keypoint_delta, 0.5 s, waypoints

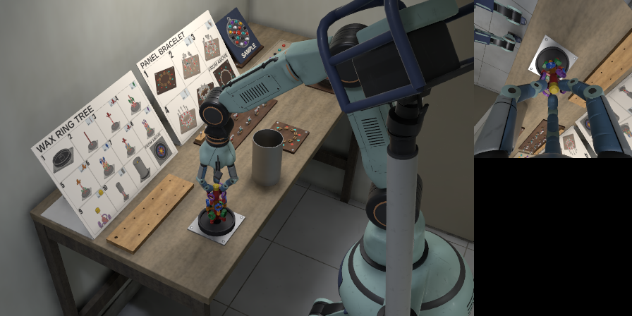R -44 1033 1097, -3 100 1, -89 -3 46, 22, tips 0 -19 147, 16 9 146, -17 9 147. Base. Camera 1186, 1 65 76, 100 -1 0

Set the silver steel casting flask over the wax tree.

R508471515508499497494499504t500496500i504502501m497502500
